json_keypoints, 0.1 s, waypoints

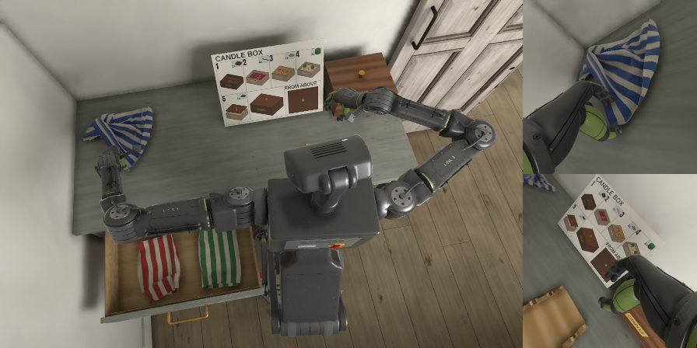R 414 -114 1011, 2 13 -99, 82 57 9, 40, tips 15 19 124, 24 74 125, 6 74 125, -10 40 66, -21 39 59. L 329 704 841, 0 -1 -100, -84 -55 1, 49, tips 15 -15 125, 24 -79 125, 6 -79 125, -10 -40 66, -21 -39 60. Base. Camera -220 157 2052, 37 0 -93, -4 -100 -2
{"right": {"points": [411.9, -129.7, 1130.3, 389.3, -130.7, 1008.6, 438.6, -96.7, 1014.1], "thumb": [15.0, 19.2, 124.4], "index": [23.7, 74.3, 125.4], "middle": [6.4, 74.2, 125.2], "ring": [-9.8, 40.2, 66.4], "little": [-20.9, 38.8, 59.3]}, "left": {"points": [329.5, 705.1, 961.2, 300.4, 685.1, 841.5, 358.1, 722.9, 841.0], "thumb": [14.8, -14.9, 124.6], "index": [23.5, -78.9, 125.3], "middle": [6.3, -78.7, 125.4], "ring": [-9.7, -40.3, 65.9], "little": [-21.3, -39.0, 60.0]}, "base": [0.0, 0.0, 0.000]}

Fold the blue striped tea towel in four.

{"right": {"points": [411.5, -129.9, 1130.4, 388.8, -131.0, 1008.8, 438.4, -96.7, 1014.2], "thumb": [15.1, 18.5, 124.3], "index": [23.7, 74.6, 125.4], "middle": [6.5, 74.8, 125.3], "ring": [-9.9, 40.3, 66.6], "little": [-20.8, 39.6, 59.1]}, "left": {"points": [329.1, 704.9, 955.5, 300.1, 685.3, 835.7, 357.6, 722.7, 835.3], "thumb": [14.8, -15.2, 124.5], "index": [23.6, -79.2, 125.3], "middle": [6.3, -79.2, 125.4], "ring": [-9.6, -40.2, 65.8], "little": [-21.0, -39.1, 60.3]}, "base": [0.2, -0.1, -0.001]}
